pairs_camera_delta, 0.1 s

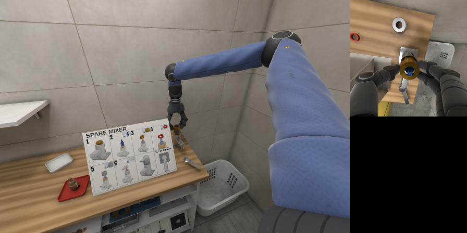R 9 67 843, 3 87 50, 90 -24 36, 39, tips 0 -31 176, 15 30 178, -15 31 178. Base. Camera 615, 0 -88 -48

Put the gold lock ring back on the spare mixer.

position x=+0 y=+1 z=+1 rotation rx=+0.0 ry=+0.0 rz=+0.1 grip=-15 thumb thumb_x=+0 thumb_y=+13 thumb_z=-4 index index_x=+0 index_y=-9 index_z=-3 middle middle_x=+0 middle_y=-11 middle_z=-2 | base forward=+0 left=+0 turn_left=+0.0
